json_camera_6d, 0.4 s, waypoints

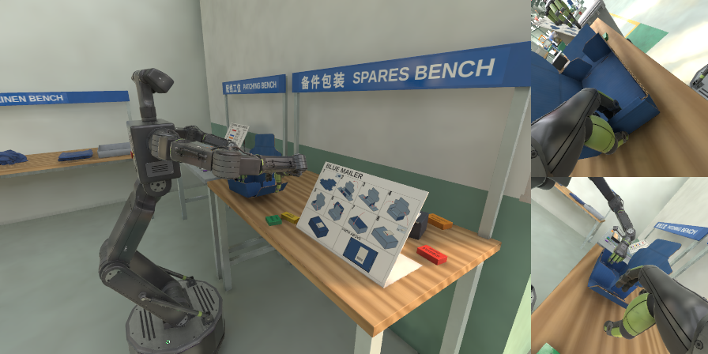R 33 34 1171, -17 76 63, -43 -63 65, 62, tips 15 8 124, 24 85 125, 7 85 125, -10 40 66, -22 39 59. L -153 34 1561, 8 95 30, -46 -23 86, 3, tips 12 -31 124, 24 -49 122, 6 -49 120, -11 -46 60, -22 -43 50. Base. Camera 543, -3 -95 -31
{"right": {"position": [0.033, 0.034, 1.171], "rotation": [-0.889, 0.159, -0.430, -0.426, -0.634, 0.645], "gripper": 0.062, "thumb": [0.015, 0.008, 0.124], "index": [0.024, 0.085, 0.125], "middle": [0.007, 0.085, 0.125], "ring": [-0.010, 0.040, 0.066], "little": [-0.022, 0.039, 0.059]}, "left": {"position": [-0.153, 0.034, 1.561], "rotation": [-0.884, 0.205, -0.421, -0.462, -0.235, 0.855], "gripper": 0.003, "thumb": [0.012, -0.031, 0.124], "index": [0.024, -0.049, 0.122], "middle": [0.006, -0.049, 0.120], "ring": [-0.011, -0.046, 0.060], "little": [-0.022, -0.043, 0.050]}, "base": [0.000, 0.000, 0.000]}

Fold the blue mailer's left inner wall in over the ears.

{"right": {"position": [0.033, 0.034, 1.171], "rotation": [-0.889, 0.159, -0.430, -0.426, -0.634, 0.646], "gripper": 0.062, "thumb": [0.015, 0.007, 0.124], "index": [0.023, 0.086, 0.125], "middle": [0.006, 0.085, 0.125], "ring": [-0.010, 0.040, 0.066], "little": [-0.021, 0.039, 0.059]}, "left": {"position": [-0.154, 0.043, 1.559], "rotation": [-0.888, 0.187, -0.421, -0.460, -0.311, 0.832], "gripper": 0.000, "thumb": [0.018, -0.063, 0.111], "index": [0.021, -0.040, 0.117], "middle": [0.006, -0.045, 0.118], "ring": [-0.011, -0.046, 0.060], "little": [-0.022, -0.042, 0.051]}, "base": [0.000, 0.000, 0.000]}
